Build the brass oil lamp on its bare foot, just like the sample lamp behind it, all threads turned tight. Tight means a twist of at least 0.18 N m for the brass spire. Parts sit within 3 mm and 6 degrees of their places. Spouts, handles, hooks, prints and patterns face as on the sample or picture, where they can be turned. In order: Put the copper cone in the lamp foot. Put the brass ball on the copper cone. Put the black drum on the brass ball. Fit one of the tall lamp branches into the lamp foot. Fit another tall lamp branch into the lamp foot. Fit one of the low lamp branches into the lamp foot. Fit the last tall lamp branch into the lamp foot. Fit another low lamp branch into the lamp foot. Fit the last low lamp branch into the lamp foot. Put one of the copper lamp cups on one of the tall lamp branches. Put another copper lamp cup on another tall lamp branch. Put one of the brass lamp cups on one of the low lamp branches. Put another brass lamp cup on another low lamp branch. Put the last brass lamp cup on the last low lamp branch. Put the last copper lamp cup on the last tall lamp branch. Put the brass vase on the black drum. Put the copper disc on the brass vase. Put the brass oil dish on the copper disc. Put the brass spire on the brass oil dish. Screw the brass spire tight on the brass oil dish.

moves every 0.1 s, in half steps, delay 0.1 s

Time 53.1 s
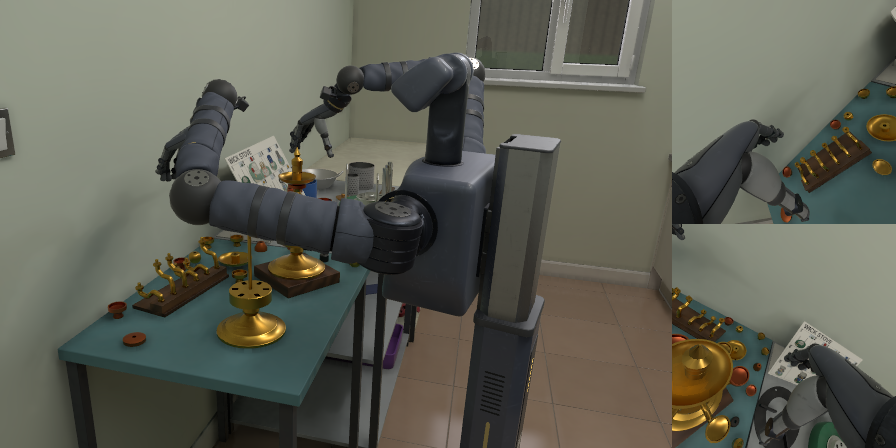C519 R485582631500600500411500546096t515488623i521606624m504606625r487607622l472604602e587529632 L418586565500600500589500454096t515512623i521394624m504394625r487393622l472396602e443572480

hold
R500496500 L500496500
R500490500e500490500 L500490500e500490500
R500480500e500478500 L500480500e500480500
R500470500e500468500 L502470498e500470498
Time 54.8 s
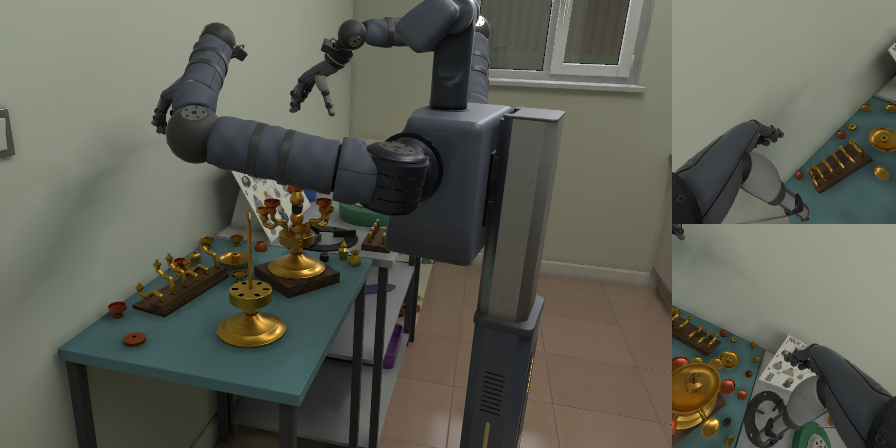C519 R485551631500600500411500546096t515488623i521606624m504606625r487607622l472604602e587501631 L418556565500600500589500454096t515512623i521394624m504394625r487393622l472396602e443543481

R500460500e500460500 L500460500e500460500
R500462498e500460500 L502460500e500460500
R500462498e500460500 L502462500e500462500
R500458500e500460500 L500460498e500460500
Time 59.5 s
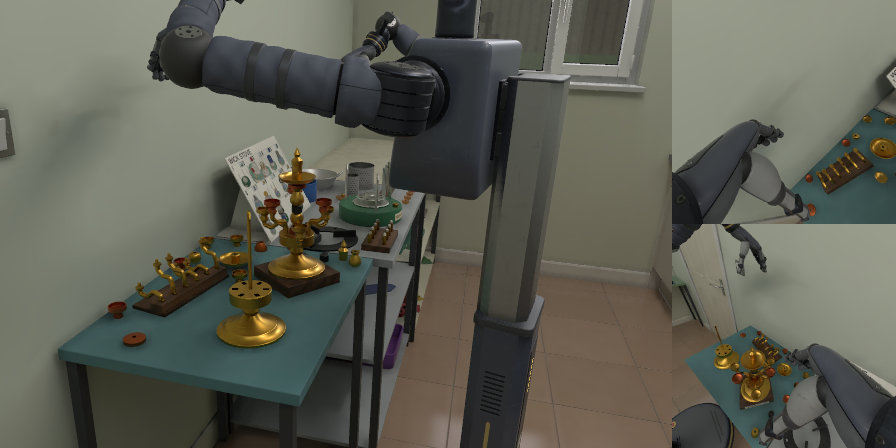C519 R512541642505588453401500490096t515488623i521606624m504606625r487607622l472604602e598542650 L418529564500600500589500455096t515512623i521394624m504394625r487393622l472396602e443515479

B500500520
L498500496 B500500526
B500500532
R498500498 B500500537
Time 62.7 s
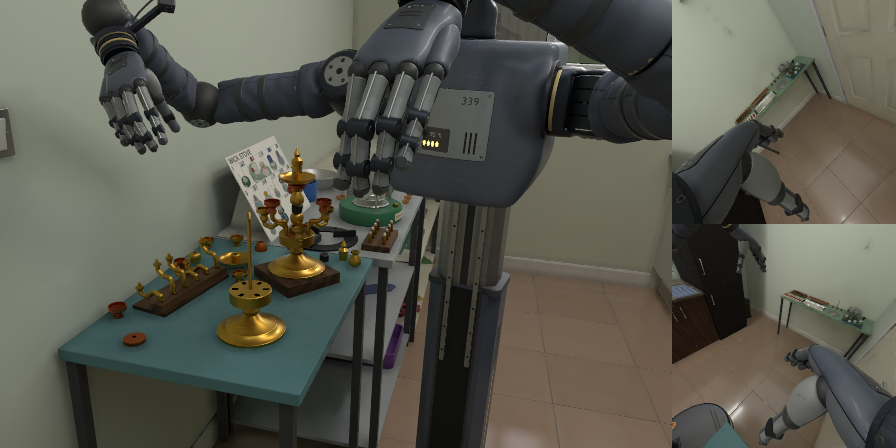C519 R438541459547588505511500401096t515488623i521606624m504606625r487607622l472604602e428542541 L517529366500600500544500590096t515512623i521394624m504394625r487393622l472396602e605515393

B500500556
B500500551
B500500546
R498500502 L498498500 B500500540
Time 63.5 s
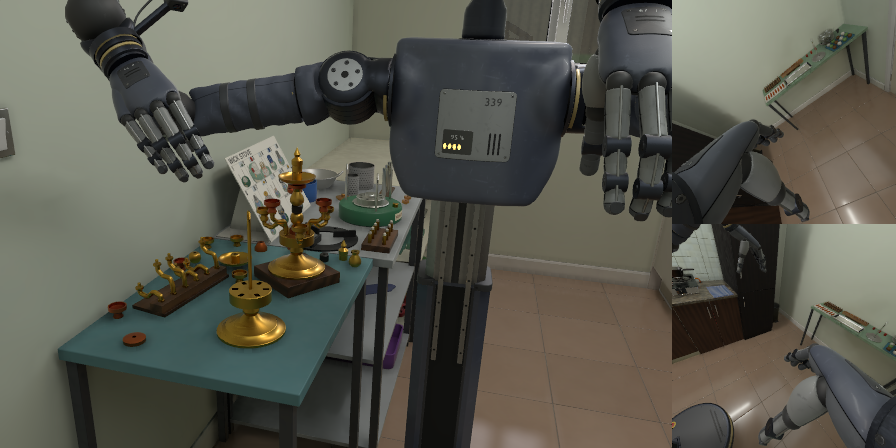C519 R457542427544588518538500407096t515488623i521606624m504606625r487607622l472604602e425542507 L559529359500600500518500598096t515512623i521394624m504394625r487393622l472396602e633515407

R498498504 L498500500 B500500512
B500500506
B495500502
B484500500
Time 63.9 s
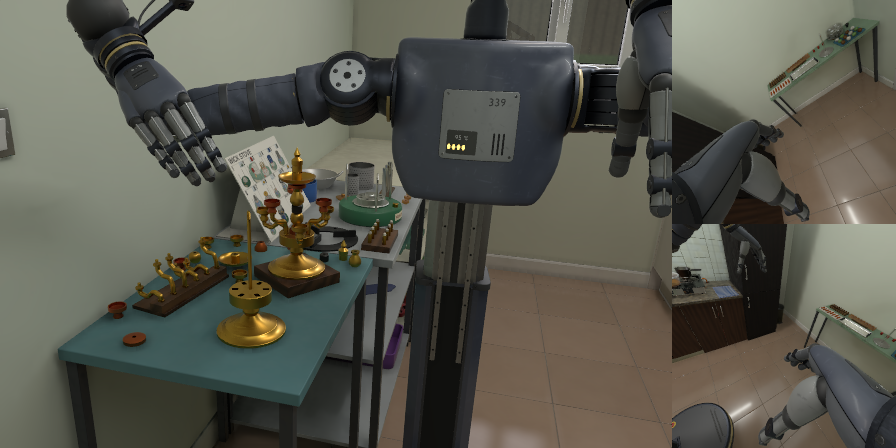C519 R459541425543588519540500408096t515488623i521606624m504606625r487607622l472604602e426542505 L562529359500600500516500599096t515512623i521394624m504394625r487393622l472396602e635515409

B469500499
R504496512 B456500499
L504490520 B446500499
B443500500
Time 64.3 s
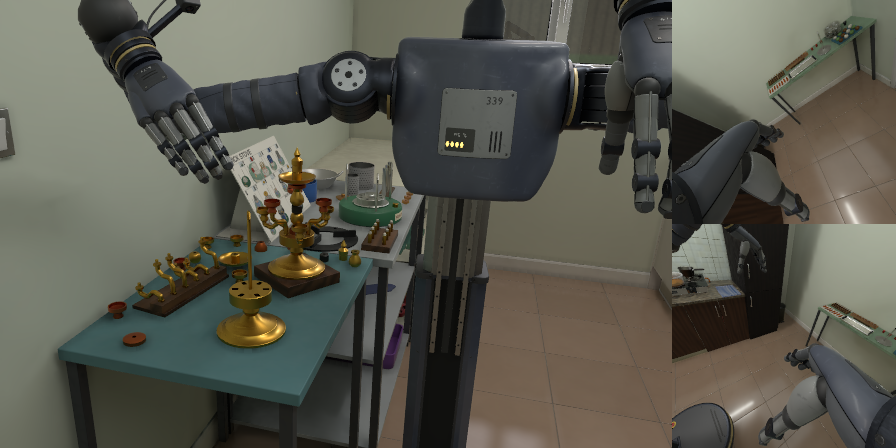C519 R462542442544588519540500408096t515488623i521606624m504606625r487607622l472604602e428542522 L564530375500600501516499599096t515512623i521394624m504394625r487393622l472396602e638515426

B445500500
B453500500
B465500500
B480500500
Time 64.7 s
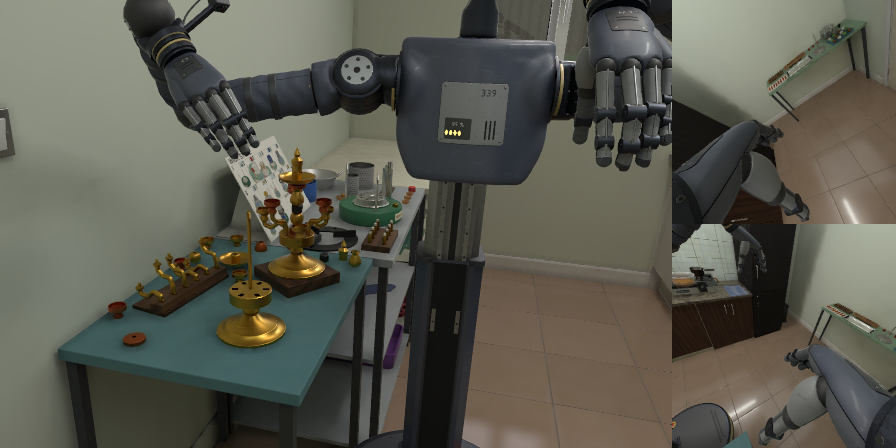C519 R465541464543588518540499408096t515488623i521606624m504606625r487607622l472604602e431542542 L568528398500600499516501599096t515512623i521394624m504394625r487393622l472396602e641515446

B493500498
B500500491
B501500480
B500500468
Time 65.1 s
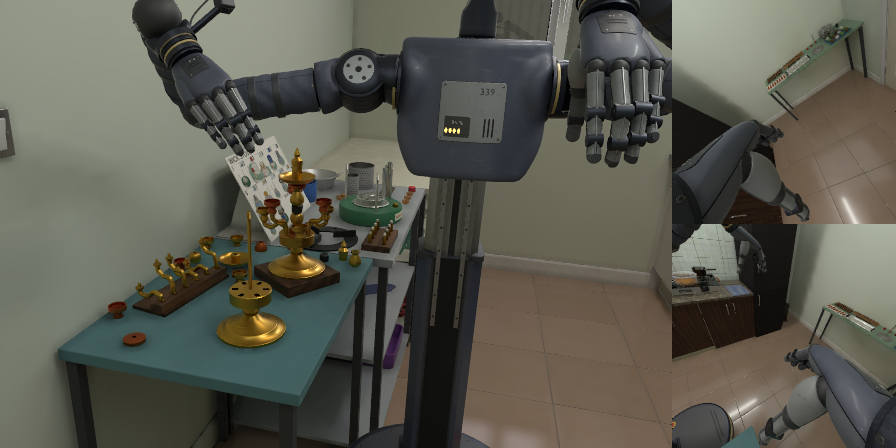C519 R464541466544588518538500408096t515488623i521606624m504606625r487607622l472604602e432542547 L566529398500600500518500598096t515512623i521394624m504394625r487393622l472396602e639515446

R496498508 L496496506 B500500457
R496498510 B500500448
L496498504 B500500440
B500500433
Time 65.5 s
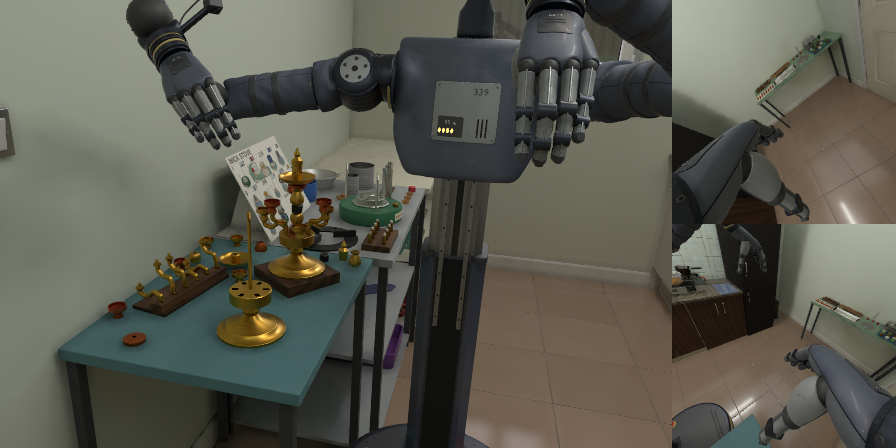C519 R453541482546588512525500403096t515488623i521606624m504606625r487607622l472604602e432542568 L545529401500600500531500595096t515512623i521394624m504394625r487393622l472396602e622515437

R500500498 L498502498 B500500427
B500500424
B500500421
B500500420
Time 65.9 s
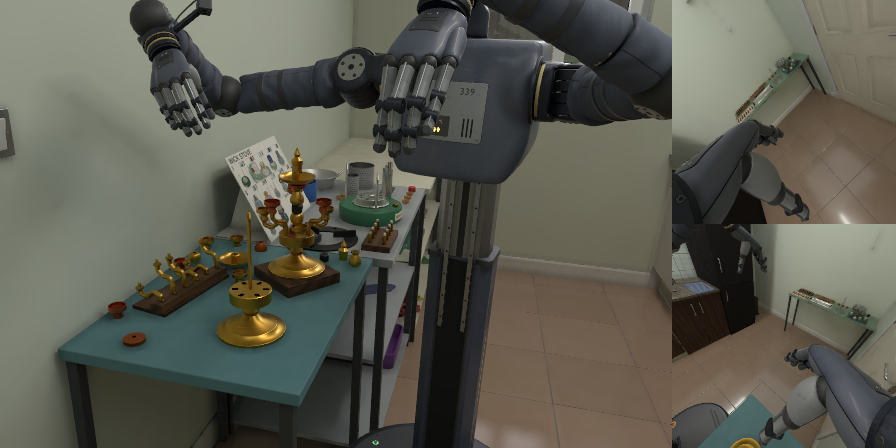C519 R439542513547588500501500400096t515488623i521606624m504606625r487607622l472604602e439542599 L507529412500600500553500585096t515512623i521394624m504394625r487393622l472396602e594515429

B500500420
B500500423
B500500427
B500500433
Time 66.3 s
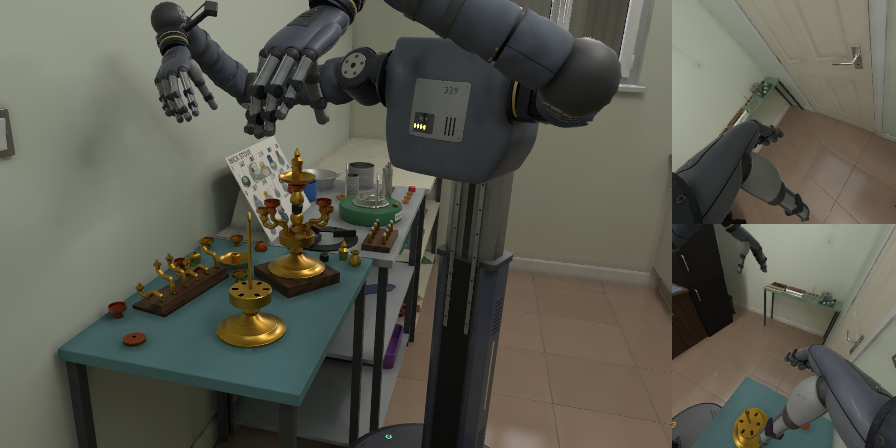C519 R433541545546588489478500403096t515488623i521606624m504606625r487607622l472604602e453542629 L476529431500600500571500570096t515512623i521394624m504394625r487393622l472396602e565515427

B500500440
B500500448
B500500457
L504500496 B500500467
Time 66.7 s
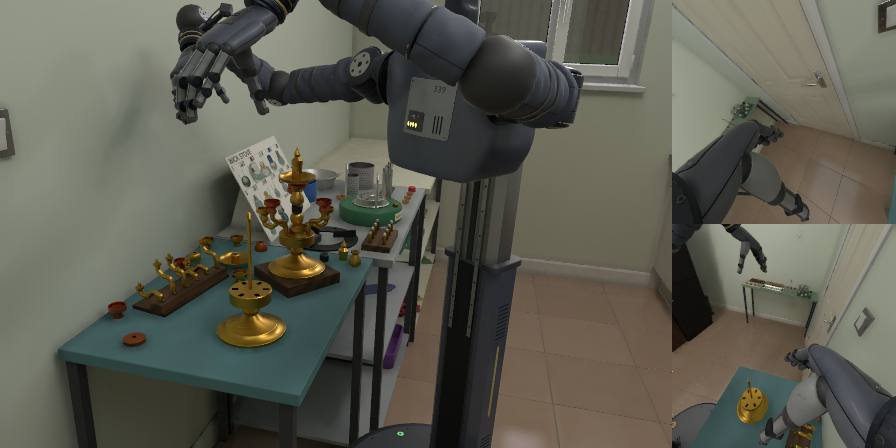C519 R433541567544588482462500407096t515488623i521606624m504606625r487607622l472604602e467542647 L458529448500600500582500558096t515512623i521394624m504394625r487393622l472396602e544514430

B500500478
R502500496 B500500490
R502500494 L502500496
hold
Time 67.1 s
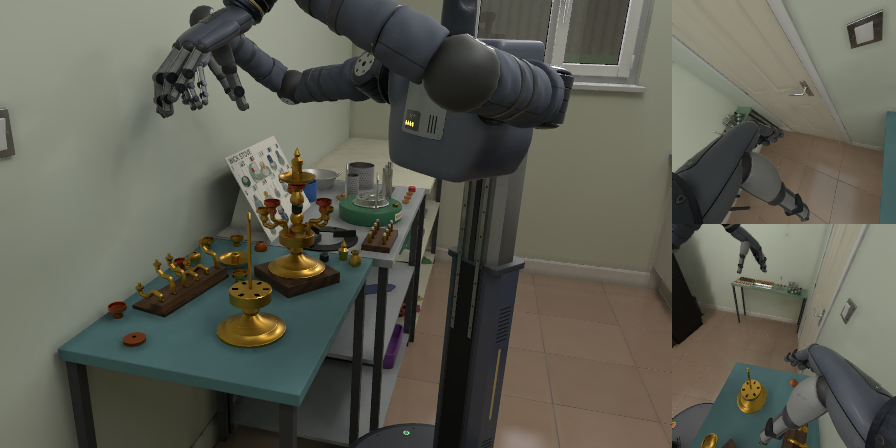C519 R434542573543588480458500409096t515488623i521606624m504606625r487607622l472604602e471542651 L454529452500600500584500554096t515512623i521394624m504394625r487393622l472396602e539515431

R500498498
hold
hold
hold
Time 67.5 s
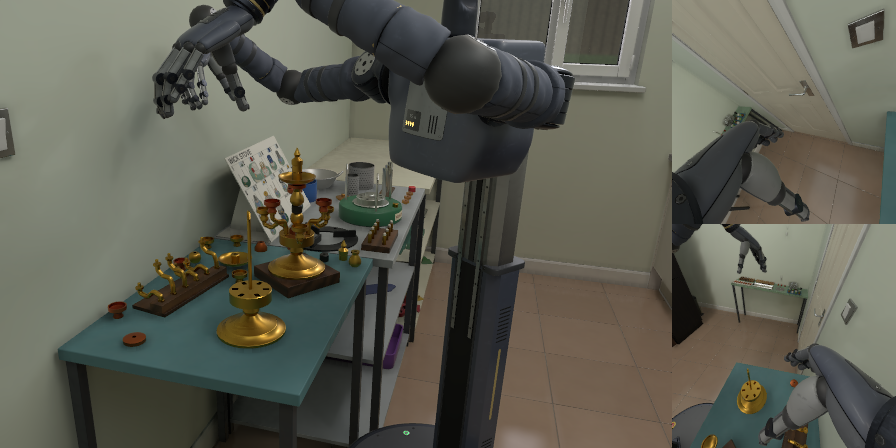C519 R434541572543588480459500409096t515488623i521606624m504606625r487607622l472604602e470542650 L454529452500600500584500554096t515512623i521394624m504394625r487393622l472396602e540515431

Rm500497500
Ri498500500m500480498r500487501l500497502
Ri496500500m500453483r500460494l502476507
Ri495500500m502445459r502440468l506444494
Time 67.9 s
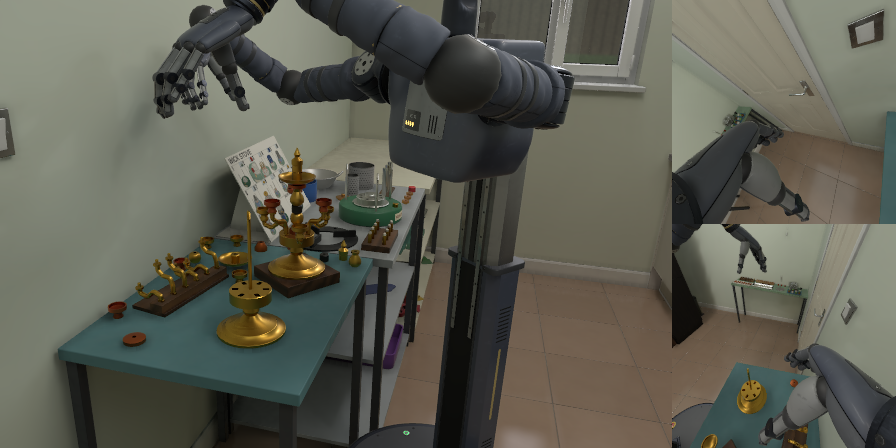C519 R434541572543588480459500409090t515488623i519606624m504580621r487588622l472596606e470542650 L454529452500600500584500554096t515512623i521394624m504394625r487393622l472396602e540515431

Rm503463455r503451451l507441464
Ri498500500m502487469r502478455l504465454
Rr501496477l501493469
Rl500501487
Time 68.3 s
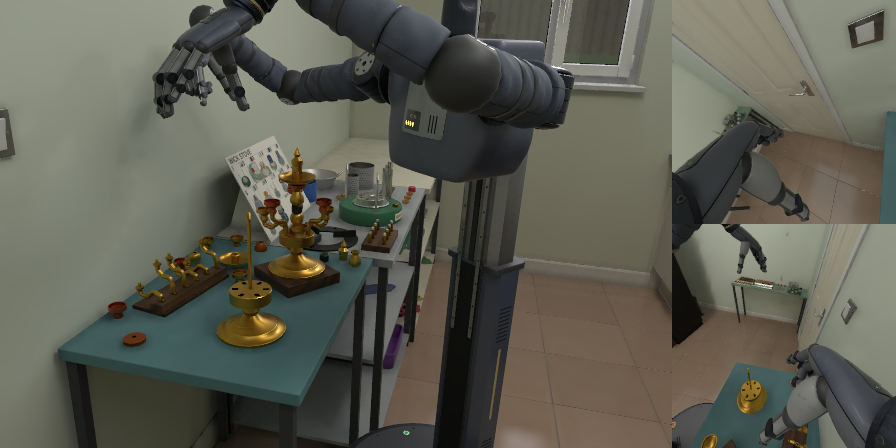C519 R434541572543588480459500409072t515488623i515605624m506544575r490540569l478538565e470542650 L454529452500600500584500554096t515512623i521394624m504394625r487393622l472396602e540515431

Rt500501500i500498500r500501497l501501495
R502508506500496500500t500510501i500490501
R502520516500488500500t500514501i500487501r500500499
R504540532500478500500t500513499i500485494
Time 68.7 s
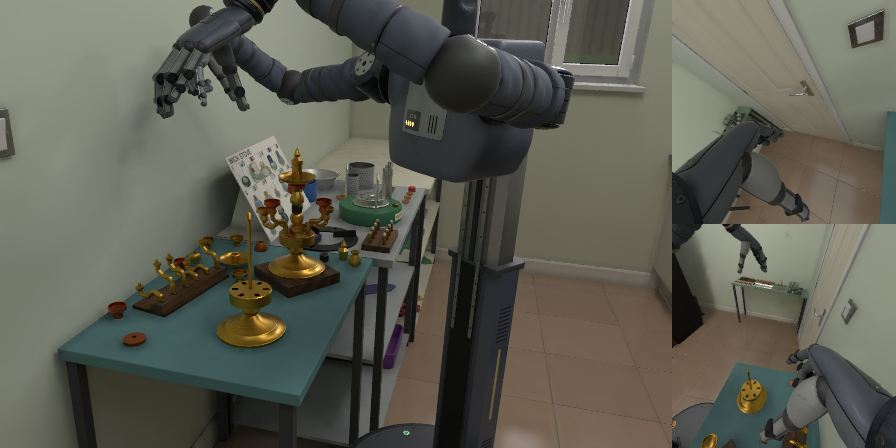C519 R434543573543588481461500408061t515494624i515598625m506544575r490540566l479539560e471543651 L454529452500600500584500554096t515512623i521394624m504394625r487393622l472396602e540515431

R504558544500470500500t500512493i500486487
R505568552500464500500t500513485i500489485
R505572554500462500500t501512492i500498502m500500499l500500499e510522502
R507572554502460500500t500499498i500501500e512500510
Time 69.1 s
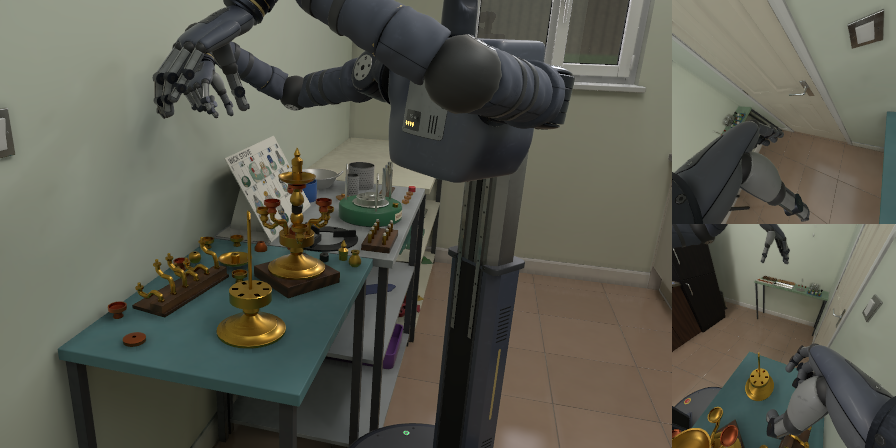C519 R435557585547588493486499401032t516514613i515580613m506544574r490540566l479539560e474548652 L454529452500600500584500554096t515512623i521394624m504394625r487393622l472396602e540515431

R507572554502460500500t500501495i500499496e510480514
R507570554500460500500t500507496i501491495m500500499r500500498l500500499e508466516
R507572554500462500500t499499499i499501499r500500499e504482508
R507572554500462502500t499500500i500499499m500500501l500500501e500492502
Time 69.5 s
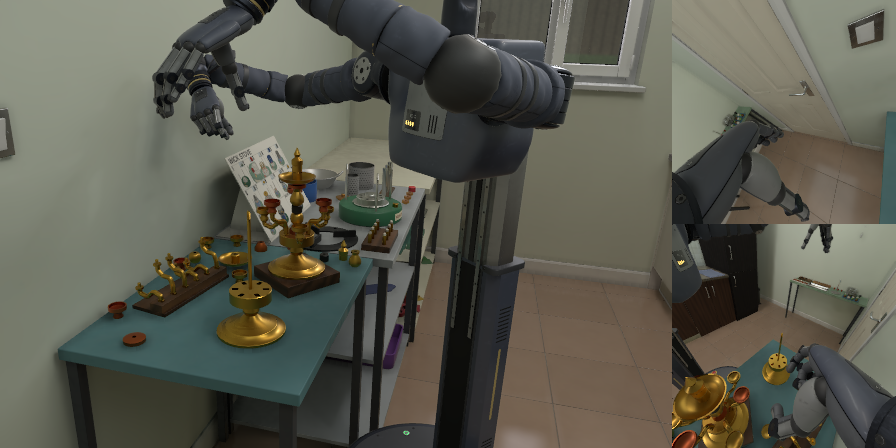C519 R437571595547588505512500401027t516518610i516576611m506544573r490540565l479539559e475543654 L454529452500600500584500554096t515512623i521394624m504394625r487393622l472396602e540515431

R507572552500460502500t500507499i501493497m500500498r500501499l500500499e498500498
R507572554502460500500t500500498i500501499m500500501r500500501l500500501e496500496
R509572552502460500500t500502499i500498499m500500499r500501500l500500499e492508492
R509570552500460502500t501495498i500505499m500500502r500500501l500500501e492510492
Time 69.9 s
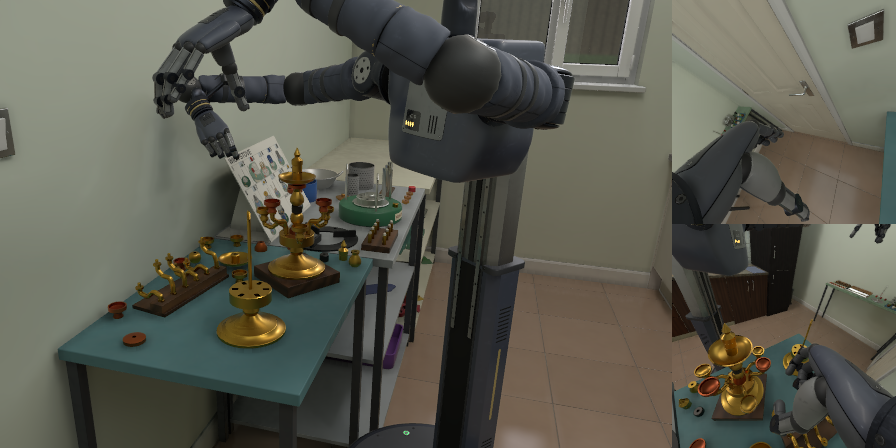C519 R438587608544588519540500408026t515519610i516575610m506544573r490540565l478539559e474544653 L454529452500600500584500554096t515512623i521394624m504394625r487393622l472396602e540515431

R509572552500462500500r500500501e494512492
R509572552500462500500e494512492
R509572552500460502500e496516492
R509572552500460502500e498522492
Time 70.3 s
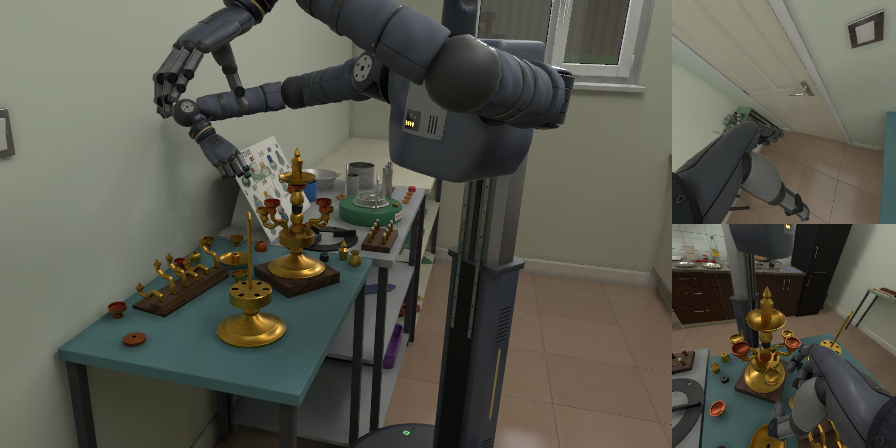C519 R440602619537588530564499423031t516515608i516578609m506544574r490540566l478539559e473547652 L454529452500600500584500554096t515512623i521394624m504394625r487393622l472396602e540515431

R509572552500460500500e500524492
R511574550500460500500
R509572550500462502500
R511572550500462502500
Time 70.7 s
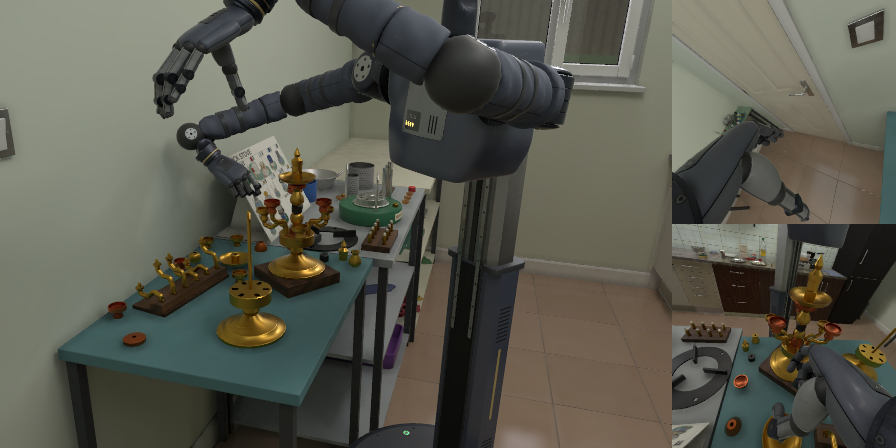C519 R442620632525588540585499448031t516515608i516578609m506544574r490540566l478539559e474552650 L454529452500600500584500554096t515512623i521394624m504394625r487393622l472396602e540515431

R511572550500460500500
R511574550500460500500
R509574548500462502500
R511572548500462502500
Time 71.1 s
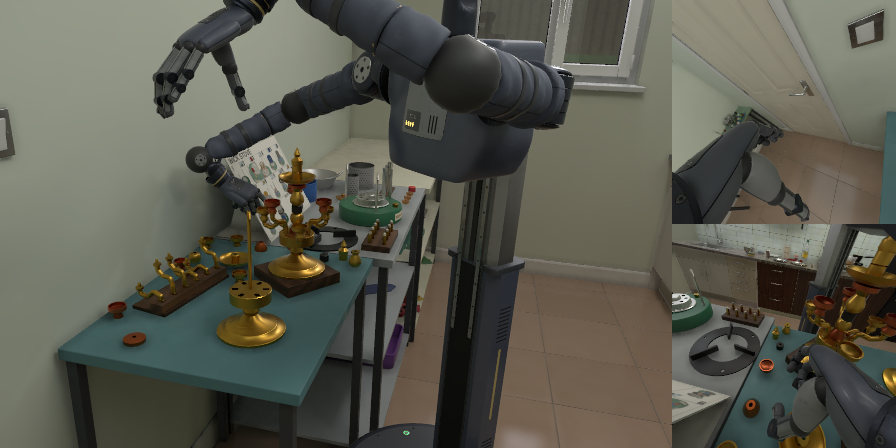C519 R444636644512588545597500474031t516515608i516579609m506544574r490540566l478539559e475557649 L454529452500600500584500554096t515512623i521394624m504394625r487393622l472396602e540515431

R513574546500460500500
R512572540500464500500
R510570532500470500500
R508560522500480502500
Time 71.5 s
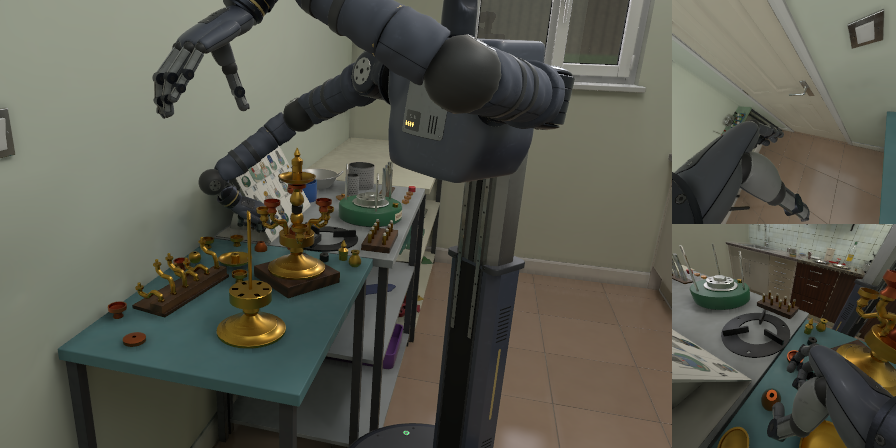C519 R446652653500588547600499501031t516515608i516579609m506544574r490540566l478539559e477563647 L454529452500600500584500554096t515512623i521394624m504394625r487393622l472396602e540515431

R504546508500490502500
R502526502
hold
hold
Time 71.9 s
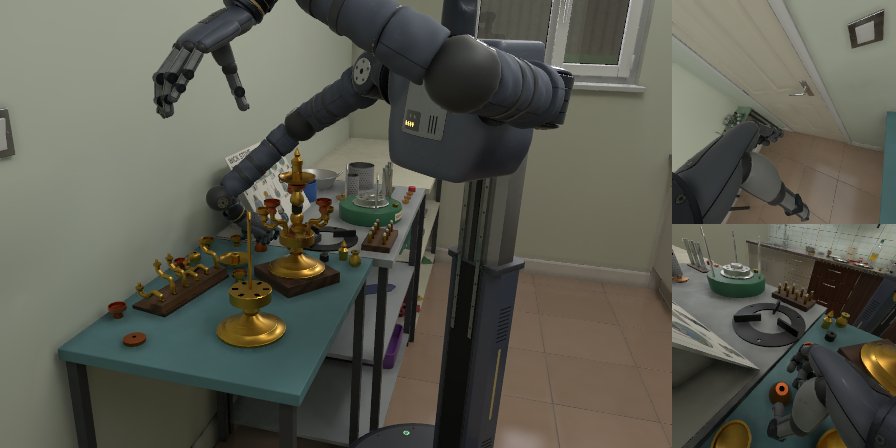C519 R446658654498588547600500505031t516515608i516579609m506544574r490540566l478539559e477567645 L454529452500600500584500554096t515512623i521394624m504394625r487393622l472396602e540515431

R500498498
hold
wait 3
R500510498
R500520498502500500500
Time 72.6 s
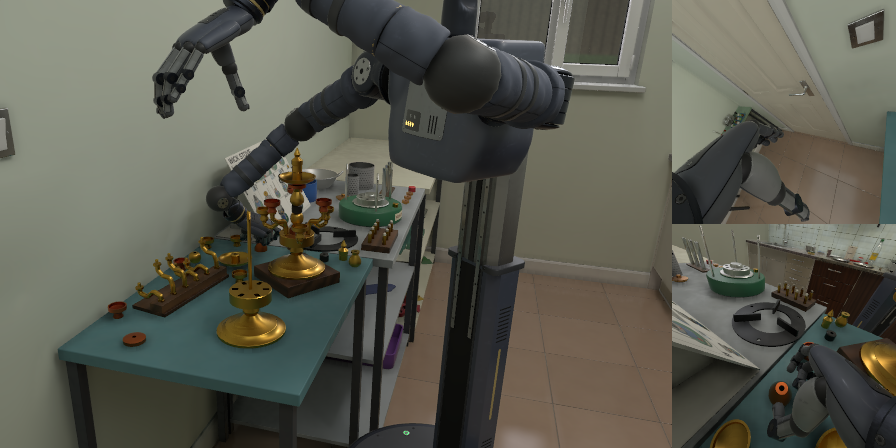C519 R446660653498588547600500505031t516515608i516579609m506544574r490540566l478539559e477567645 L454529452500600500584500554096t515512623i521394624m504394625r487393622l472396602e540515431

R500530498
R500532500
R500530500
R500522500
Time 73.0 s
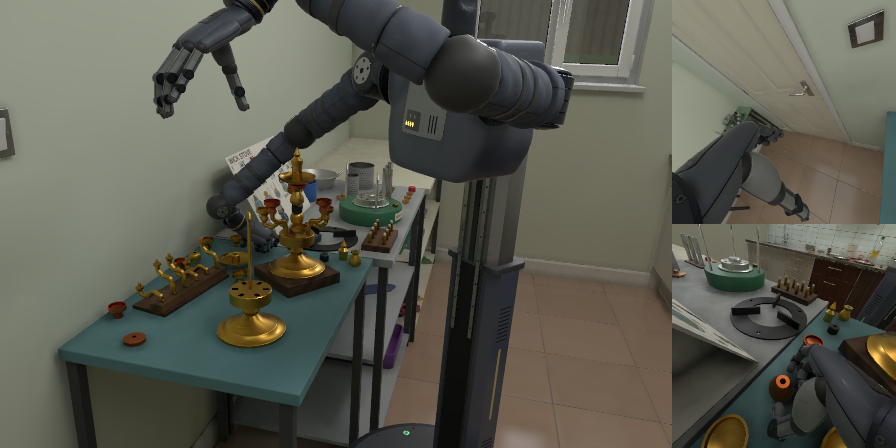C519 R446666653498588547600500505031t516515608i516579609m506544574r490540566l478539559e477572640 L454529452500600500584500554096t515512623i521394624m504394625r487393622l472396602e540515431

hold
R502506500t499500500i499500500
hold
Rt499503499i500496499
Rt500505499
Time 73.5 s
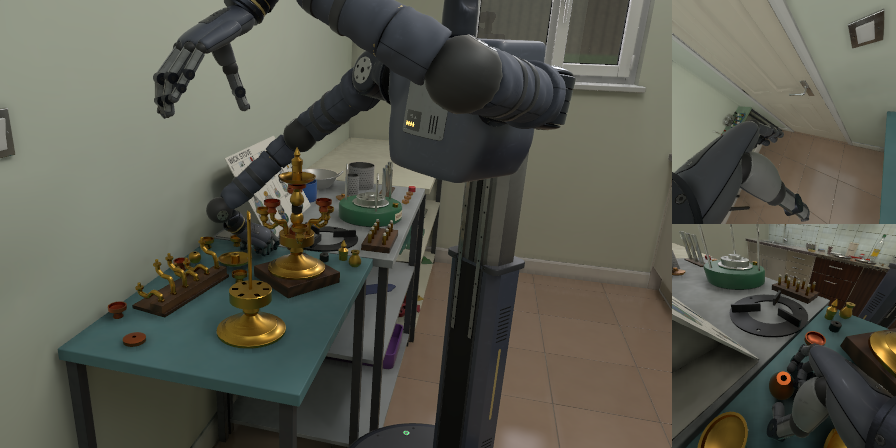C519 R446666653498588548600500505031t517515607i516578608m506544574r490540566l478539559e477573640 L454529452500600500584500554096t515512623i521394624m504394625r487393622l472396602e540515431

Ri501495500
Rt500505500i501495501
hold
Ri500495500
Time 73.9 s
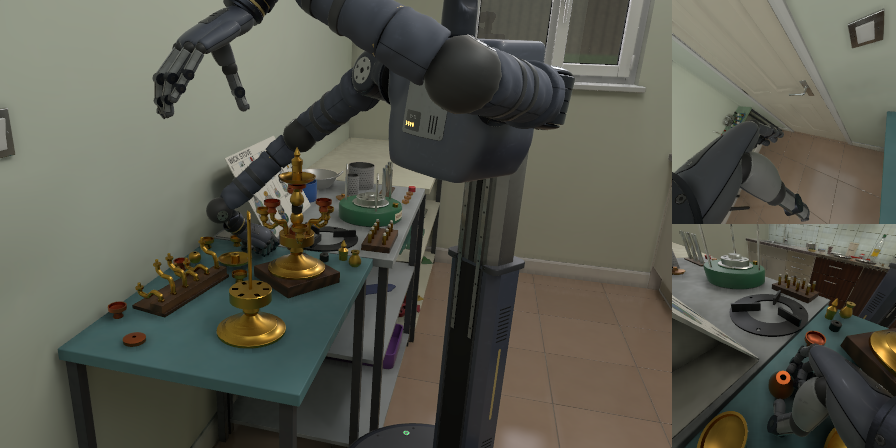C519 R446667653498588547600500505022t517521606i517572608m506544574r490540566l478539559e477573639 L454529452500600500584500554096t515512623i521394624m504394625r487393622l472396602e540515431

R500502500t499502500i499501500
Rt499500499i500498499
Rt499504499i501494498m500500497r500500498l501500498
Rt500509498i502489496r500500497
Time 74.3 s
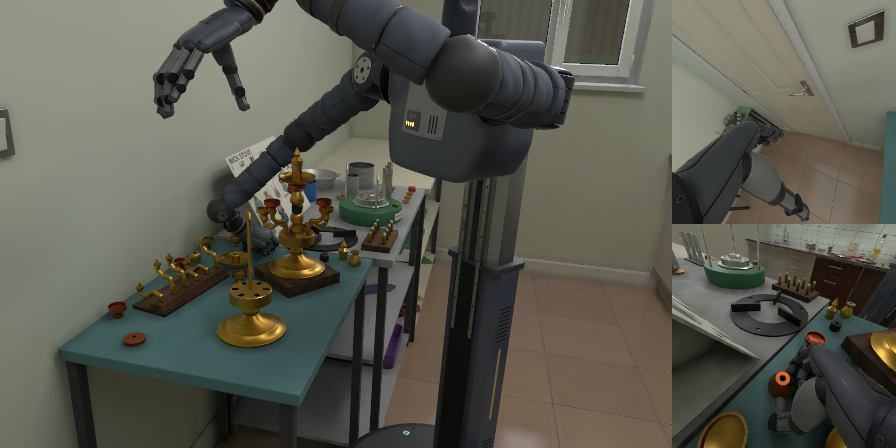C519 R446667653498588547600500505021t517521606i517571607m506544574r490540566l478539559e477573639 L454529452500600500584500554096t515512623i521394624m504394625r487393622l472396602e540515431

Rt500511498i502489496m500500497r500500497l501500497
Rt500512497i502487496m500500497r500500497
Rt500513496i502487495m500500497r500500497l501500498
Ri502486495m500500497r500500497l501500498
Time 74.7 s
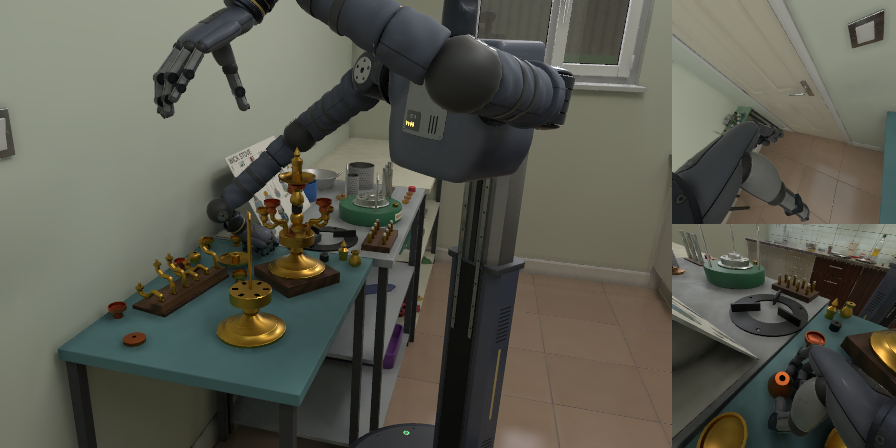C519 R446667653497588547600500505020t517522607i517570608m506544570r490540562l479539556e477573640 L454529452500600500584500554096t515512623i521394624m504394625r487393622l472396602e540515431

Rm500500497r500500497l500500498
R500500500
R500488500m500500497r500501497l500500498
R498474498
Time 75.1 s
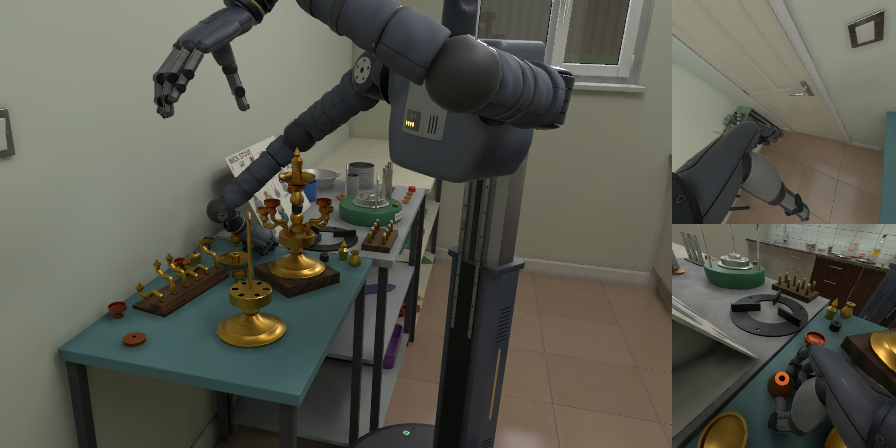C519 R446666653497588547600500505019t517522607i517569608m506544566r491540559l479539554e477572640 L454529452500600500584500554096t515512623i521394624m504394625r487393622l472396602e540515431

R492460486500494500500t501511496i502488495m500500497l500501498
R484454470500488498500t501507497i502492496m500501498r499501499
R471458444500478500500t501509497i502490496m500501498l500501499
R459464424500470500500t501510496i502489495r499501499l500501499
